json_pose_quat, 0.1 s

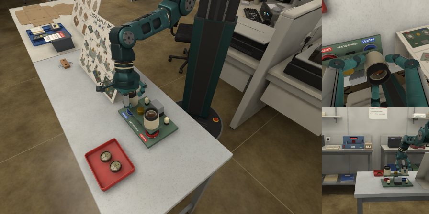R 557 -210 100, -24 -9 -97, -92 -31 26, 55, tips 0 -36 151, 31 18 152, -31 18 152. Base. Camera 998 78 588, -65 -23 -73, -35 94 1
{"arm": {"position": [0.557, -0.210, 0.100], "rotation": [0.107, 0.806, -0.578, -0.074], "gripper": 0.055, "thumb": [0.000, -0.036, 0.151], "index": [0.031, 0.018, 0.152], "middle": [-0.031, 0.018, 0.152]}, "base": [0.000, 0.000, 0.000]}

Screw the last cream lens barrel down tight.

{"arm": {"position": [0.556, -0.210, 0.100], "rotation": [0.118, 0.886, -0.444, -0.058], "gripper": 0.060, "thumb": [0.000, -0.039, 0.151], "index": [0.033, 0.019, 0.152], "middle": [-0.033, 0.019, 0.152]}}
